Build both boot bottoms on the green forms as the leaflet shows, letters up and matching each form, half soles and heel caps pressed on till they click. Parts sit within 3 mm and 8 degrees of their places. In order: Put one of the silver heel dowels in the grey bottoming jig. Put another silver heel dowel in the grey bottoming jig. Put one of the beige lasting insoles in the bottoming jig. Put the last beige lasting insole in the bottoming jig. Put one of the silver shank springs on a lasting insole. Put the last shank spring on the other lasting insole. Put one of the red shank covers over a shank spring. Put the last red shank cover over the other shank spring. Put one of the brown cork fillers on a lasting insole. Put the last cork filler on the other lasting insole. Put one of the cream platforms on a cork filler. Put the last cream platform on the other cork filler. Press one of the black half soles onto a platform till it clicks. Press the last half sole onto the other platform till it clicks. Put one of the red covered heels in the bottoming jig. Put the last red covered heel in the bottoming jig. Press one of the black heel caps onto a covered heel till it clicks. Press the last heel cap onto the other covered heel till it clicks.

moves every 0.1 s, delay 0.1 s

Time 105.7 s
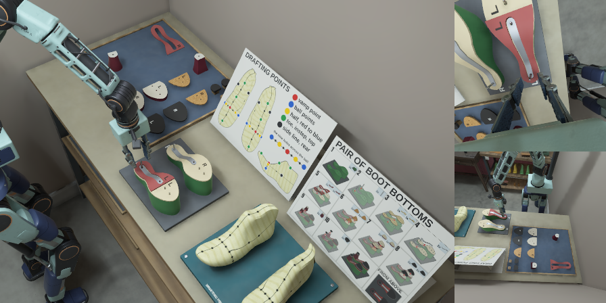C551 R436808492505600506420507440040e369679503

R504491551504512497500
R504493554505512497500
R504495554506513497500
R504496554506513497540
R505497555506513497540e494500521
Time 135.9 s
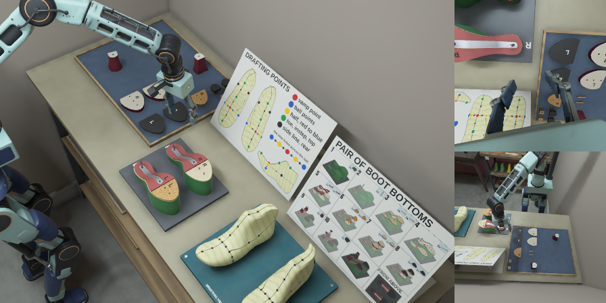C551 R468802534508600506419503559075e381698529

R512508550503509498500
R512509550503510498500
R513511549503510499500e505527521
R513512545503509499500
R511514539503508499500
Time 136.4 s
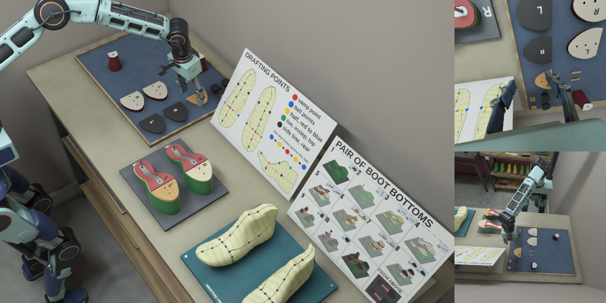C551 R475806561511599509431501573075e384710540

R510514532502507499500
R508515524502505499500
R506515518502504499500
R504512510
R502509504
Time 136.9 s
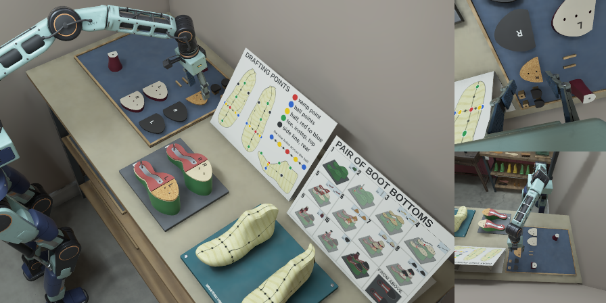C551 R479814575513599511440499580075e387723545

R501505501
hold
hold
hold
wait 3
R500505499500500499500
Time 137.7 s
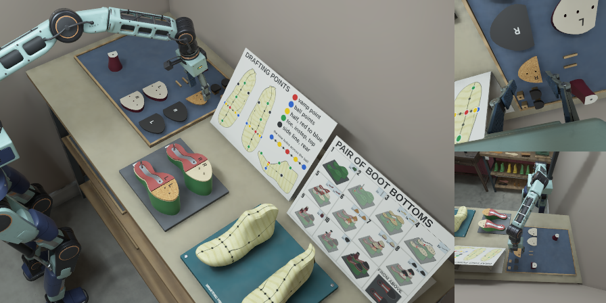C551 R479816576513598511439499580075e388725545

R499509499499500499500
R499511500
R500510500
R500511500
R500511500
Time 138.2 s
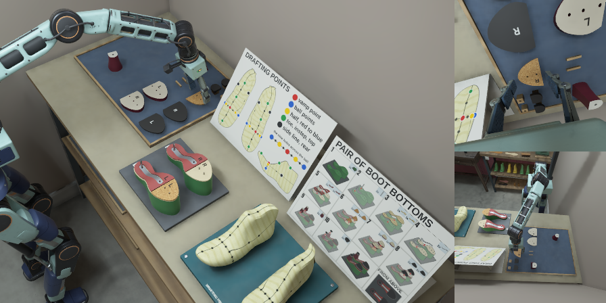C551 R479820575514598510439500580075e388726546

R500509500
R500506500
hold
hold
R500500500500500500473
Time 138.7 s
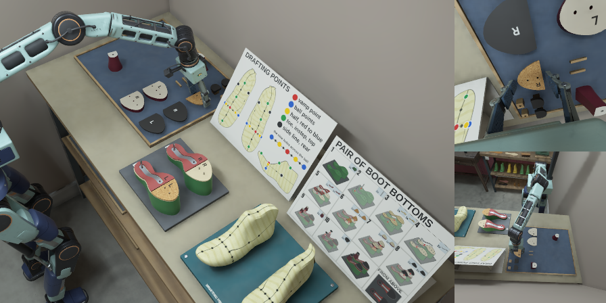C551 R479824575514598510439500580075e389728546

hold
hold
hold
hold
hold
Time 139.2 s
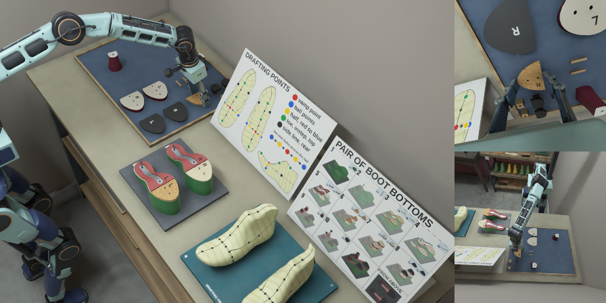C551 R479824575514598510439500580061e389728546

hold
hold
R500492500
R500484499
R500475496
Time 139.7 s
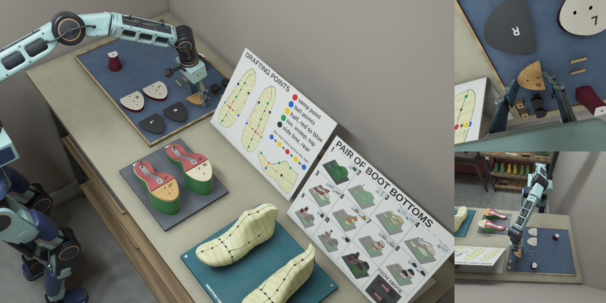C551 R479823575514598510439500580061e388728546

R500470490500500500500
R502465480
R502464471
R502467462
R502471456e497477484
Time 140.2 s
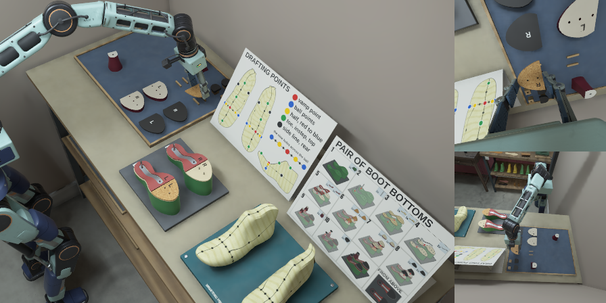C551 R480807567515598511439500580061e386716542

R502476452
R503480450
R504484448
R503486448
R503489449
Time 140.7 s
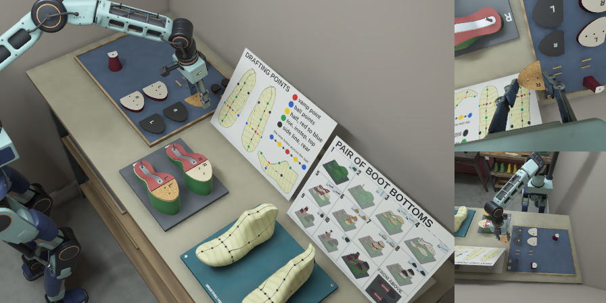C551 R481794541514598511439500580061e386705531

R503491447
R503494446
R503496447
R504498446e508504477
R504501446
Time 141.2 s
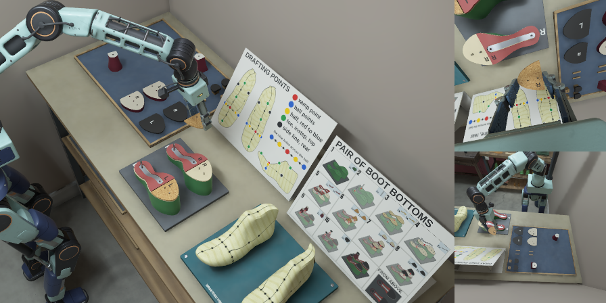C551 R483790513514598511439500580061e388702517

R503505448
R502507451
R503510457
R503513464
R502516472
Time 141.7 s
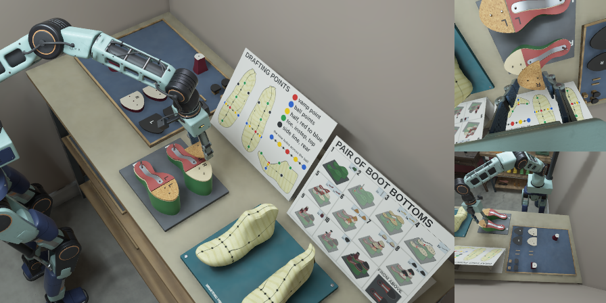C551 R485792486513598511439500579061e393706504

R501516481
R500514490
R500510497
R500505500
hold
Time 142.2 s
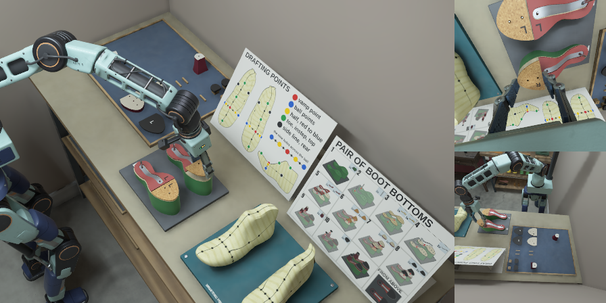C551 R485800476514598511439500580061e395710498

hold
R500500500
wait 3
R500503500
R500506500
R500507500
R500506500
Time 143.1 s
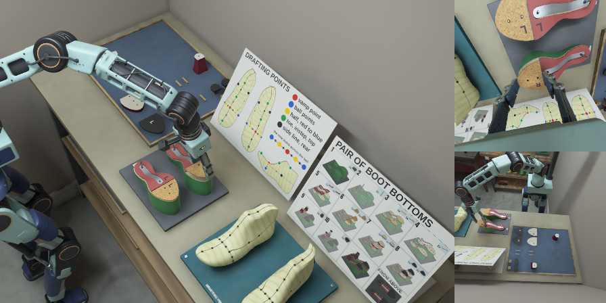C551 R485801476514599510439500580061e396711499

R500505500
R500504500
hold
R500503500
hold
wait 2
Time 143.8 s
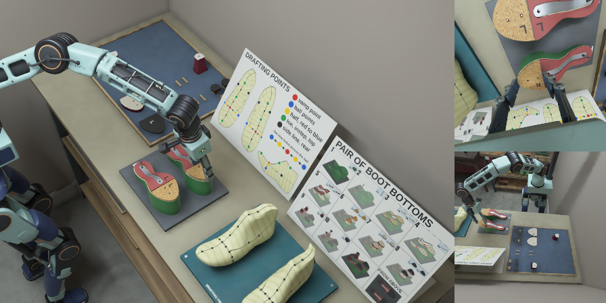C551 R485804476514598511439500580061e396712498

hold
hold
R500503500499500499510
hold
hold
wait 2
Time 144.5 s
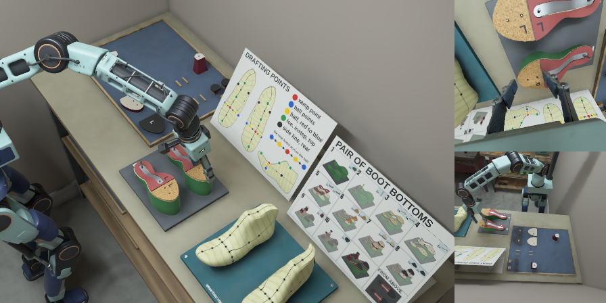C551 R485804476514598510439500580070e396711499

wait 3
R499495502
R496489506
R490488516499500501500
R483491525e489481523
R477495534499500502500
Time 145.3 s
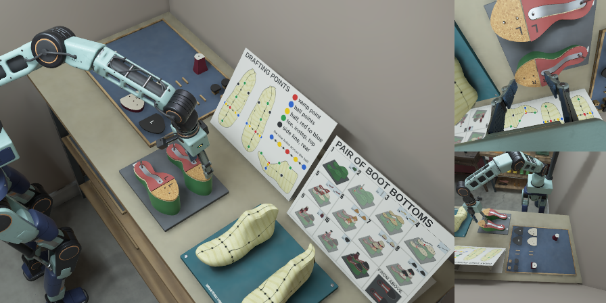C551 R483801480514599510439501580071e394707501

R473496540499500502531
R470498544498500502500
R468500545498500503500
R468502546
R469502546499500503500e478485528
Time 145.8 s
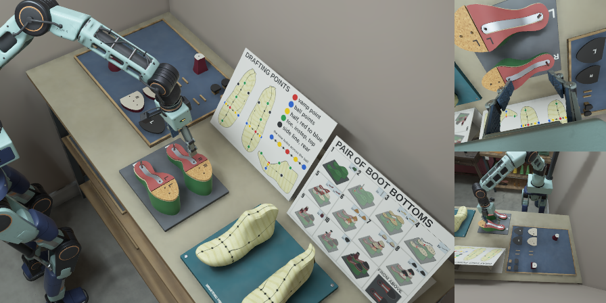C551 R468799501511599507440501580095e383694517

R469503545499500503500e479489527
R469504545499500503500e479490524
R468505544499499503500e479492523
R469505545498499503500e480493522
R470507545498500503500e481495521
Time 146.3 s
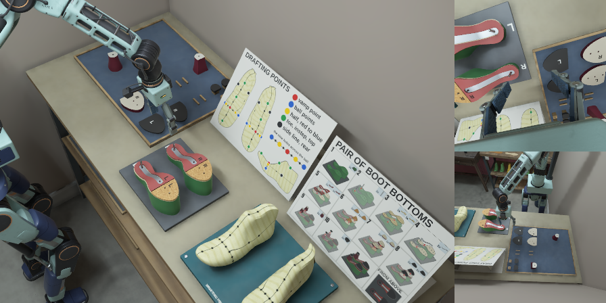C551 R451801525508600505439500580102e370687531

R469508546499500503500e481497521
R469509544499500503500
R469510544
R470512543499500502500
R471514542499500502500
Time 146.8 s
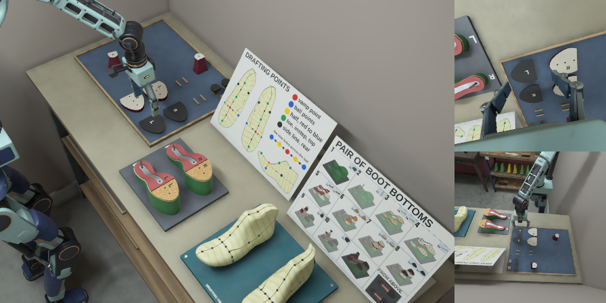C551 R435805549504600502440500580102e360685542

R475516536499500502500
R479517530499500502500
R485517523e496510516
R489517516e498510513
R494514509
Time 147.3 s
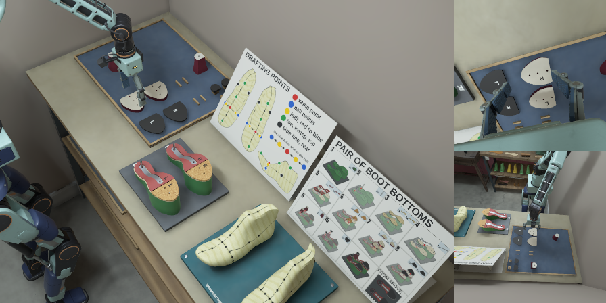C551 R422814567501600500440501580102e354689551

R497511503
hold
R500502500500500501500
hold
hold
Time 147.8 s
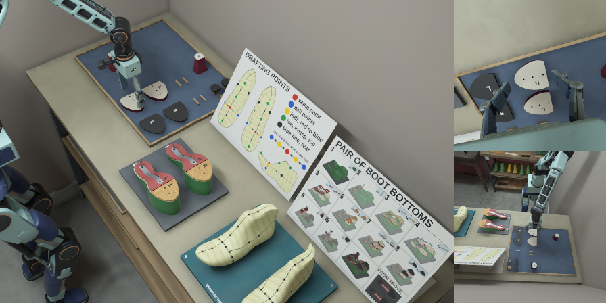C551 R420818570500600500440500580102e355692554

hold
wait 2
R500504501
R501508501
R501511500
R500511500
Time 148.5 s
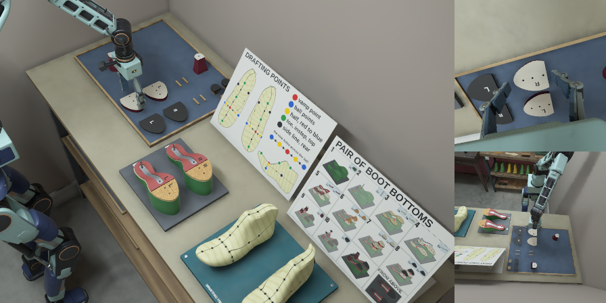C551 R421821570500600500440500580102e356693554

R499510500
R500510500
R500508500
R500505500
R500502500
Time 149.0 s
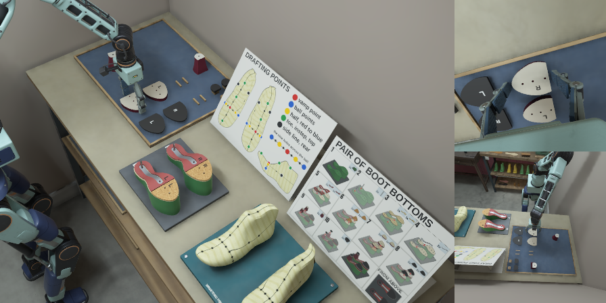C551 R420826570500600500440500580102e358695555

hold
R500500500500500499473
R500500500
hold
hold
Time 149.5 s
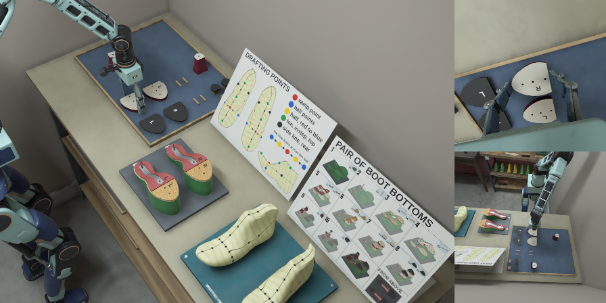C551 R420826570501600500440500580088e358695555

hold
hold
hold
hold
R500492500
R501484499
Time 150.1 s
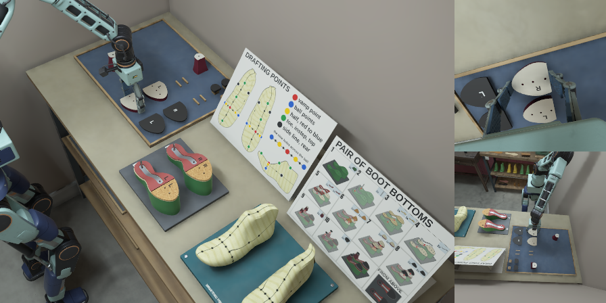C551 R420826570501600500440500580087e358695556

R505476493
R510473485
R517473475
R523474467
R528477461e512494482
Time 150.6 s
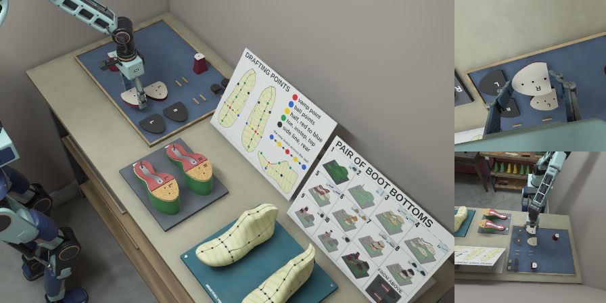C551 R425814564501600500439501580087e356689550

R529480458e515498483
R530484457e517500482
R531486455500500500500e519502482
R531489456
R531490456
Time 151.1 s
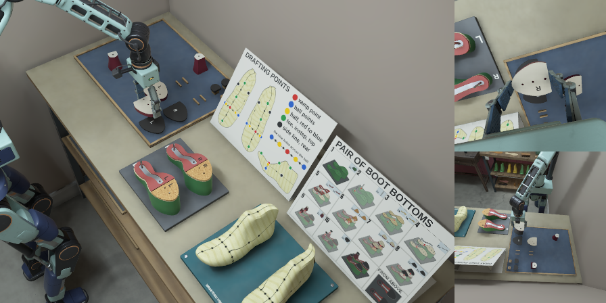C551 R440804541500600500440500580087e365688540

R531491455
R531492455
R531493455
R531495456
R531496455e524518479
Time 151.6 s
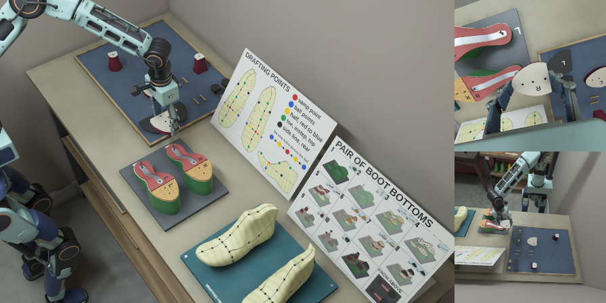C551 R457799517500600501439499580087e378693528

R531497455e524521478
R531497455
R530499457
R526501462
R523502466
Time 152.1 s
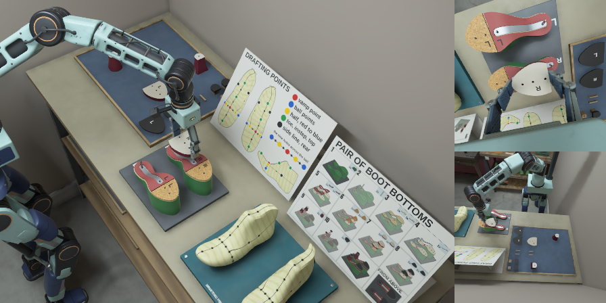C551 R474797494499600500440499580087e392706514

R518503473
R515504479
R510505486
R506506492
hold
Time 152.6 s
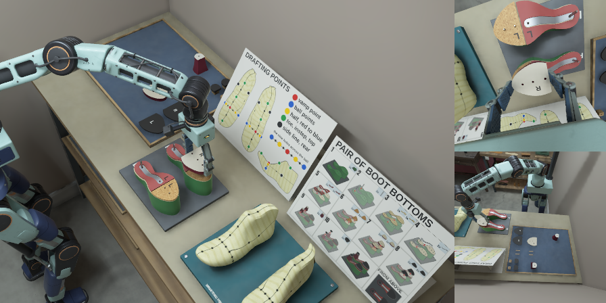C551 R483799480500600500440499580087e399718502

hold
hold
R500500500
hold
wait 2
R500503500
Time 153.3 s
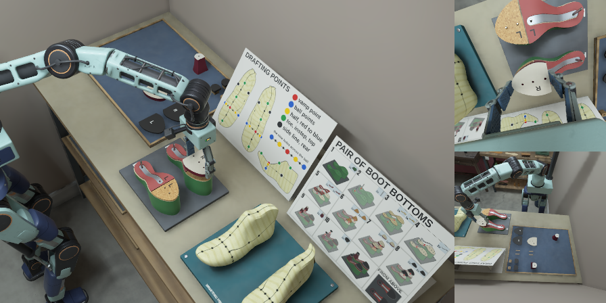C551 R484800479500600500440500580087e399719501

R500506500
R500507500
R500505500500500499500
R500503500
R500502500
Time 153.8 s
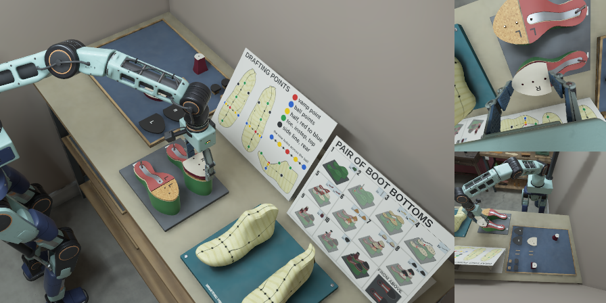C551 R484803479501600500440500580087e399719501

R500503500
R500503500
R500502500
hold
hold
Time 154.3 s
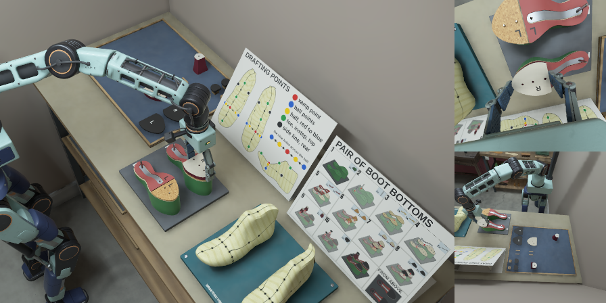C551 R484804479501600500440500580087e400719502

hold
hold
R500501500500500500510
hold
hold
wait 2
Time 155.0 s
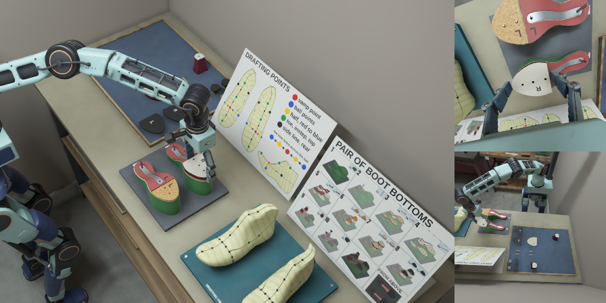C551 R484804479501600500440500580097e400719502

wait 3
R499493502
R498487505500498500500
R494485514500494500500
R490489525500490500500
R486491534500486500500e487478526
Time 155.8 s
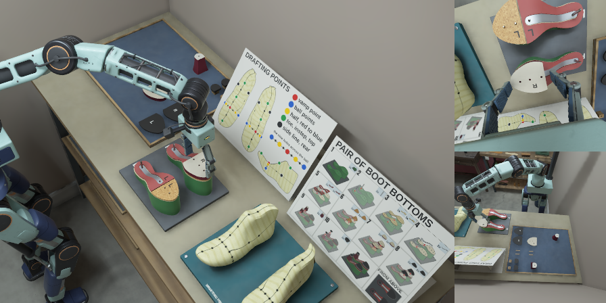C551 R483800482501600500436500577097e398716504

R483494540500484500500
R482496543500483501500
R482497543499482501508
R482499543500482500500
R481500544500482500500
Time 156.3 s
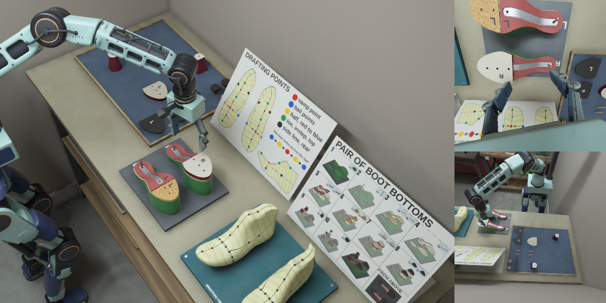C551 R474797503501600500417500555097e390704517

R481501542500482501500
R482502543500482501500
R482502543500483500495
R482502543500483500500e486493519
R482503543500482501500
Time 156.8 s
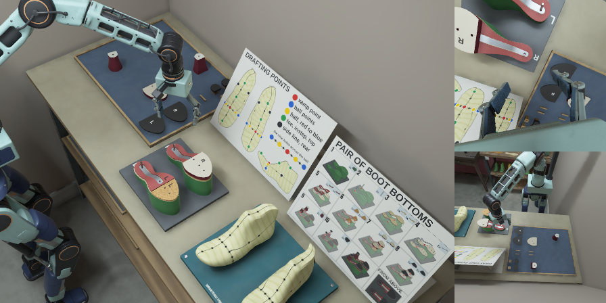C551 R464798526501600500403501524104e381696527

R482505543500482501500
R482505542500482500500
R481506542500483500500
R482507544500483500500
R482509543500482500500
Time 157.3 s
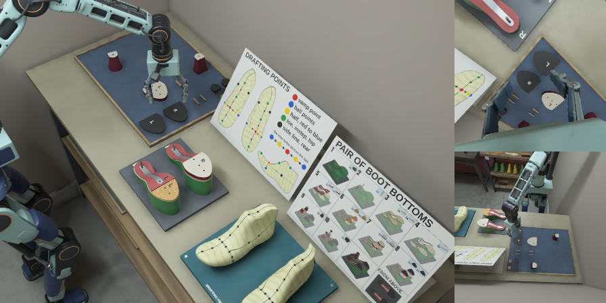C551 R454800549500600500400500491096e375694535

R482510543500482500500
R482511542500483500500
R482513543501483501500e494508518
R483515541501483501500
R485517536500485500500
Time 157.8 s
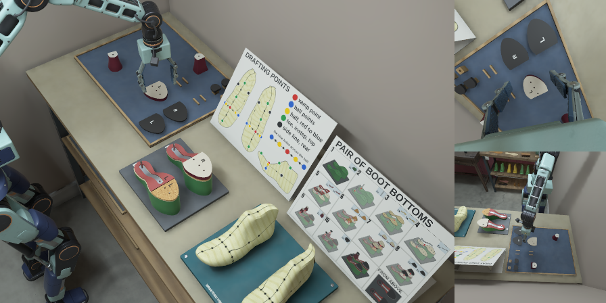C551 R444806573500600500409500459096e371696544

R488518530500488499500
R491518522501491500500
R494517514501494500500
R497514508
R498510504500499500500
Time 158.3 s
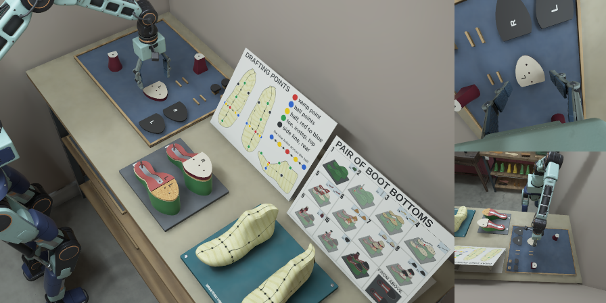C551 R438815587500600500420500440096e371702550

R500505501
R500502500
hold
hold
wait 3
R500504500
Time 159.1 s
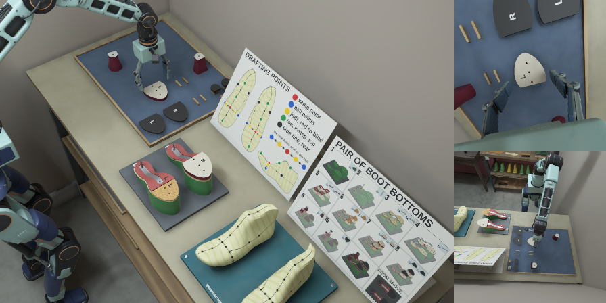C551 R437818588500600500420500440096e371704551

R500509500
R500512500
R500511500
R500510500
R500510500
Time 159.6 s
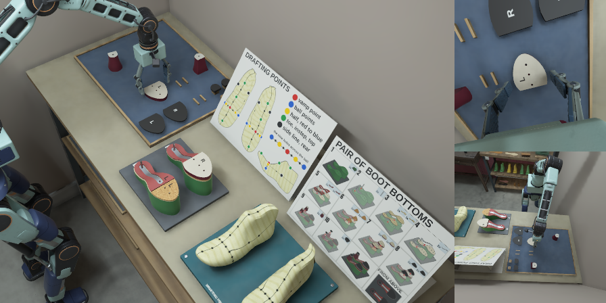C551 R437823588500600500420500440096e372706552

R500508500
R500505500
R500502500
R500501500
R500500500500500500473
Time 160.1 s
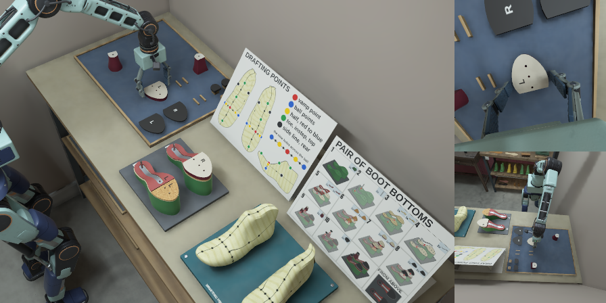C551 R437826588500600500420500440096e373708552

hold
hold
R500500500
hold
hold
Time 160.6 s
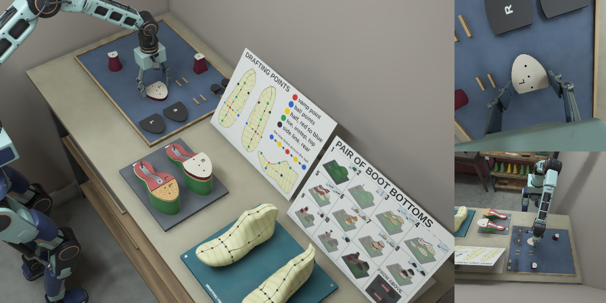C551 R437826588500600500420500440082e373708552

hold
hold
R500492499
R500484498
R501476491
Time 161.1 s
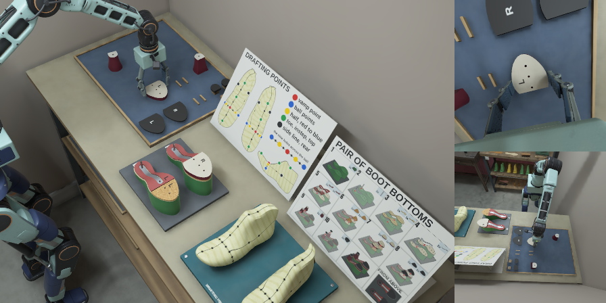C551 R437824588500600500420500440081e373707552

R503474481
R505473469
R506475459e497478479
R507478452e497479477
R508482449e499482476
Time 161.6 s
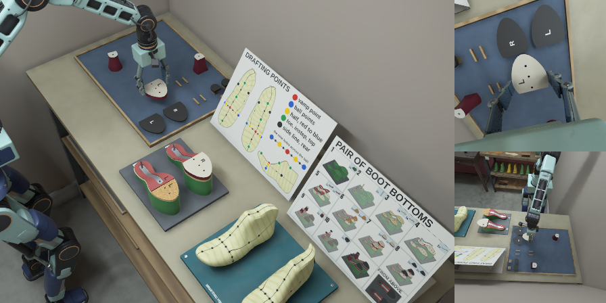C551 R440810573500600500420500440081e370696544

R509485447e501484475
R508486446e501486475
R508488447e502489476
R508490446e502491477
R508491446
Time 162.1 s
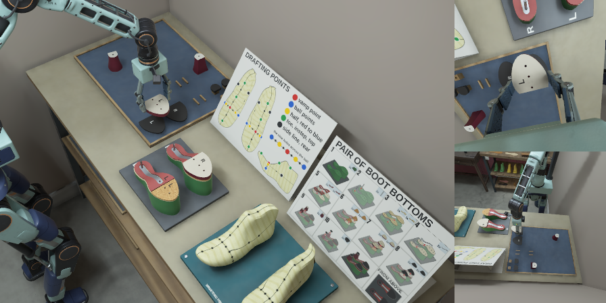C551 R444803544500600500420500440081e370687530

R509492445
R508493445
R508494446
R509494445
R509495446
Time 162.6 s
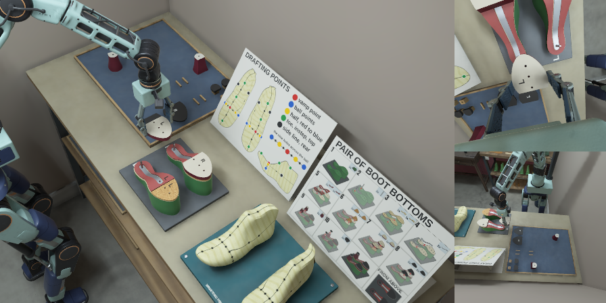C551 R449799514499600500420500440081e373684517

R509497445
R508498445e509505481
R508498446
R508499449
R507501452
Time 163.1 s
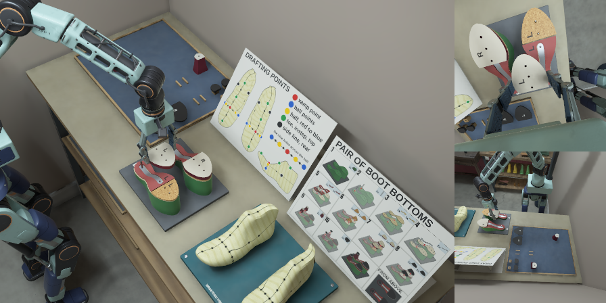C551 R453797485499600500420499440081e377686505

R507502459499500499500
R505503468
R504504475
R503505483
R502505490
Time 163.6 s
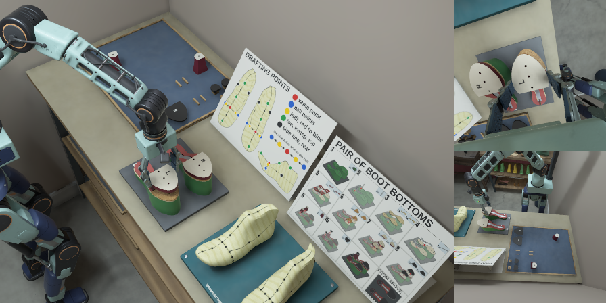C551 R456799466499600499420499440081e382690495

R501503496
hold
hold
hold
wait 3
R499503500
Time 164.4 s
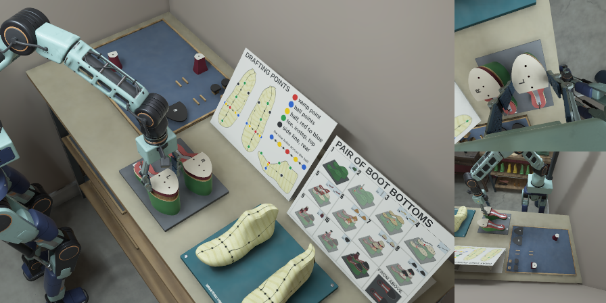C551 R457800465500600499420499440081e383692494

R498506500
R499506500
R500505500
R500504500
R500503500
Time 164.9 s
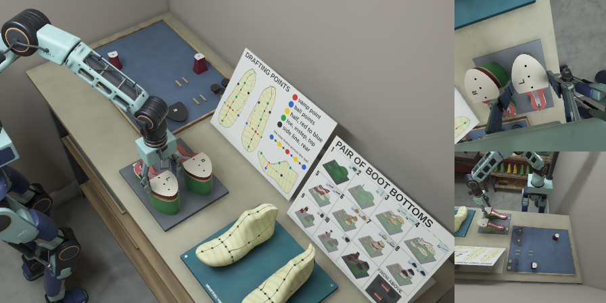C551 R456803465500600499420499440081e383692494

R500503500
hold
hold
R500500501
hold
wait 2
